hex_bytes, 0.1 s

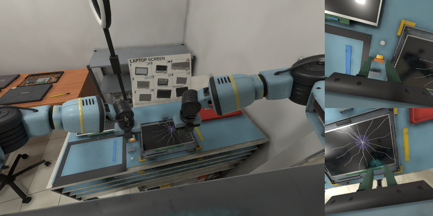R 104 507 333, 0 100 1, 98 0 21, 30. L -158 558 330, -1 100 0, 98 1 20, 39. Base. Head -8 45. Camera 588, 0 71 71, 100 0 0

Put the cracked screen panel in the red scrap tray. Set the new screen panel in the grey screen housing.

7A37A381A800800800BA284B78E766800800800A5B800800800800800
